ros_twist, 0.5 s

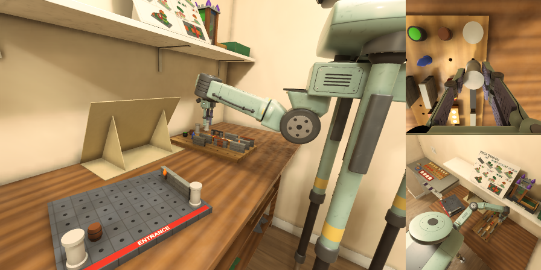R 718 -378 100, 0 0 -100, -17 -99 0, 31. Base. Camera 254 662 355, 41 -87 -28, -90 -44 6

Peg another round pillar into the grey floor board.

twist: {linear: {x: -0.172, y: 0.090, z: 0.093}, angular: {x: -0.01, y: -0.01, z: -0.05}}
gripper: {position: 0.000}
cmd_vel: {linear: {x: 0.000, y: 0.000}, angular: {z: 0.000}}
